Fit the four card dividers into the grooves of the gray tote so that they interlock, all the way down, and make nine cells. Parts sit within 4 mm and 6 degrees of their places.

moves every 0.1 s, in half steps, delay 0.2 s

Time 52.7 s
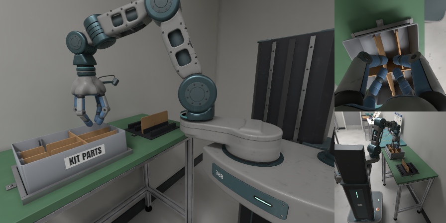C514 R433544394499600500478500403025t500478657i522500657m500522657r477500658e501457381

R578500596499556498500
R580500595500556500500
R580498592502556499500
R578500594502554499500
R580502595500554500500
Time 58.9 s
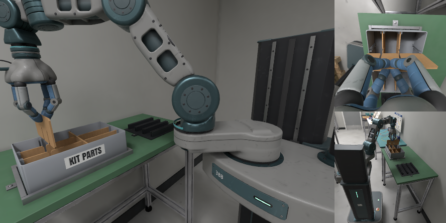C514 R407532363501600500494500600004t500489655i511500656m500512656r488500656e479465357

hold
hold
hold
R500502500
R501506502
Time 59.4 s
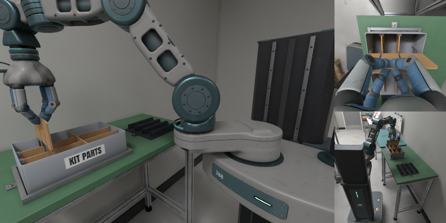C514 R406533363500600500494500600004t500489655i511500656m500512656r488500656e479465357

R501510502
R501510502
R498512501
R500512500
R500512500
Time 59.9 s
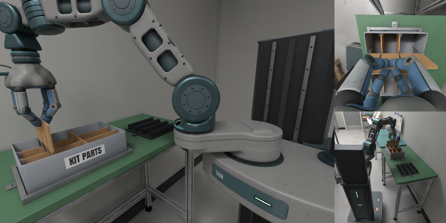C514 R407535364500600500494500600004t500489655i511500656m500512656r488500656e479465357

R500510500
R500508500
hold
hold
R500500500
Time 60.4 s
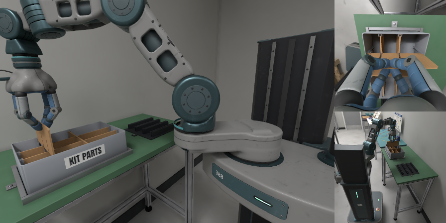C514 R406538364500600500494500600004t500489655i511500656m500512656r488500656e478466357

R500504500
R500512500
R502520499
R502530499
R500538500501500502500
R500544500
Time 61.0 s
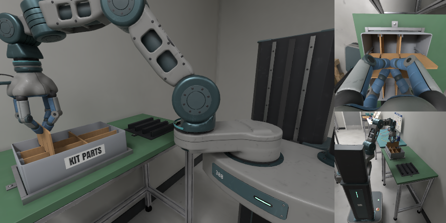C514 R407541363500600500494500600004t500489655i511500656m500512656r488500656e478466357

R502548499e493504503
R502546499e491506505
R500542500e490508503
R500534500e493506501
R500524500e493504501
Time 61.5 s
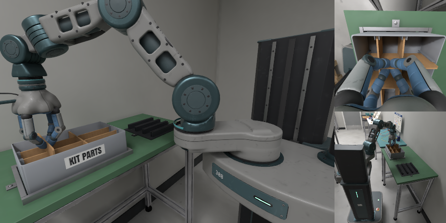C514 R407553363499600501494499600004t500489655i511500656m500512656r488500656e476467357

R500514500e496502501
R500506500e498502501
hold
hold
hold
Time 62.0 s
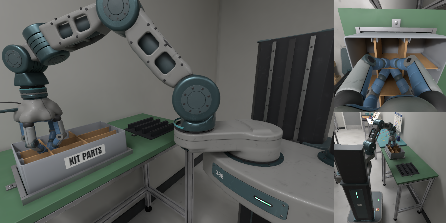C514 R407558363499600501494499600004t500489655i511500656m500512656r488500656e475468357

Rt500510495i481500488m500482489r519500489
Rt500501500i499500500m500499500r499500500
R500500500502500499500t500498500i502500500m500502500r498500500
Rt500497500i503500500m500503500r497500500
Rt500498499
hold
R500500500
Ri501500499m500501499r499500499
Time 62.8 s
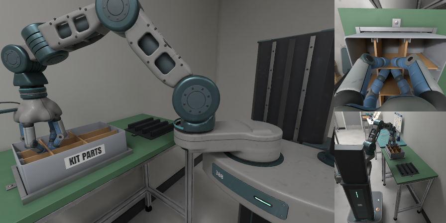C514 R407558363500600501494499600012t500485656i515500657m500516656r485500657e475468357

Rt500499500
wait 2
Rr501500500
Rt500501500i499500500m500499500
R500496500t500496501i505500501m500504501r495500501
R500490500t500495501i506500501m500505501
R500470500t500495501m500505501r494500501
R502444499497500500500t500497501i503500501m500503501r497500501
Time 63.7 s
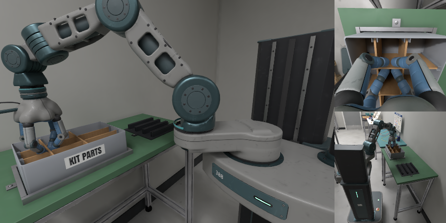C514 R407557363500600501494499600014t500484656i516500656m500517656r484500656e475468357

R512418498t500490501i510500501m500510501r490500501
R528402500m500510501
R553400496i508500500r492500500
R577408494t500497500
R589432495
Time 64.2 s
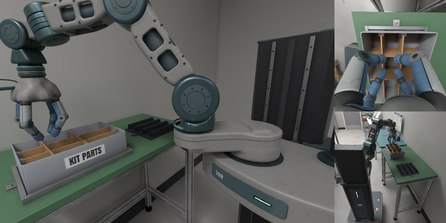C514 R409541363499600500494500600036t500472657i527500658m500527657r473500658e481464357

R586460495
R564484497
R539496497
R517500499
hold
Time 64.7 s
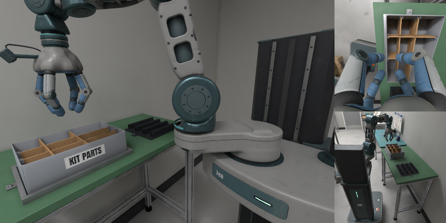C514 R429525362499600500494500600043t500469657i531500657m500531658r469500657e502455355

hold
hold
hold
hold
hold
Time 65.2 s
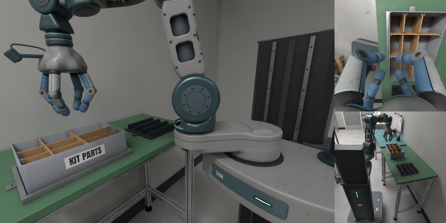C514 R432525362500600500494500600043t500469657i531500657m500531658r469500657e503454354

hold
hold
hold
hold
hold
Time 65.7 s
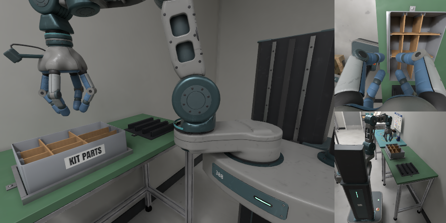C514 R432525362500600500494500600043t500469657i531500657m500531658r469500657e503454354

hold
hold
hold
hold
hold
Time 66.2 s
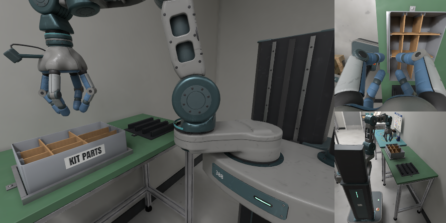C514 R432525362500600500494500600043t500469657i531500657m500531658r469500657e503454354

done
